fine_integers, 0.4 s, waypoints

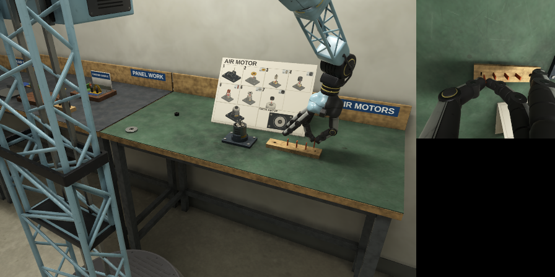R 576 -555 74, -1 12 -99, -8 99 12, 0, tips 0 -11 175, 30 105 172, 0 9 178, -30 109 169. Camera -506 -778 625, 75 47 -47, 53 -85 -2
57560,-55509,7381,1291,-31323,-1933,0,0,-1148,17518,3034,10489,17222,0,868,17760,-3034,10919,16911

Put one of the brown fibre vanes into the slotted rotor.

56835,-48191,12574,4679,-30837,-1957,0,0,291,16860,3034,10862,16940,0,-1414,16584,-3034,9930,17469
